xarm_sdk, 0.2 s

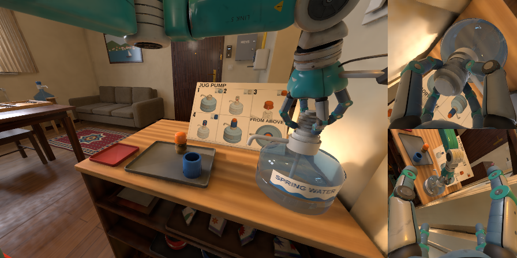R 252 -195 523, 63 60 -50, 73 -68 10, 126, tips 0 -73 123, 72 0 123, 0 72 123, -72 0 123. L 530 -1 196, 35 -21 -91, -91 -30 -28, 44, tips 0 29 123, 29 0 123, 0 -29 123, -29 0 123. Head 35 22. Camera 153 54 289, 76 54 -37, 58 -82 0
right.set_servo_cartesian([252.4, -194.9, 522.7, 169.1, -59.5, 56.4])
right.set_gripper_position(850)
right.move_thumb(0.0, -72.5, 123.2)
right.move_index(72.4, 0.0, 123.3)
right.move_middle(0.0, 72.4, 123.3)
right.move_ring(-72.4, 0.0, 123.3)
left.set_servo_cartesian([530.0, -1.2, 196.4, -162.8, -17.5, -77.0])
left.set_gripper_position(299)
left.move_thumb(0.0, 28.8, 123.0)
left.move_index(28.5, 0.0, 122.7)
left.move_middle(0.0, -28.9, 123.2)
left.move_ring(-29.0, 0.0, 123.0)
head.move(35.3, 21.8)

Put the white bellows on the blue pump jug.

left.set_servo_cartesian([530.7, -1.2, 188.6, -162.8, -17.5, -77.0])
left.set_gripper_position(200)
left.move_thumb(0.0, 19.0, 119.7)
left.move_index(15.5, 1.0, 118.7)
left.move_middle(-1.0, -14.9, 119.0)
left.move_ring(-15.0, 1.0, 118.0)
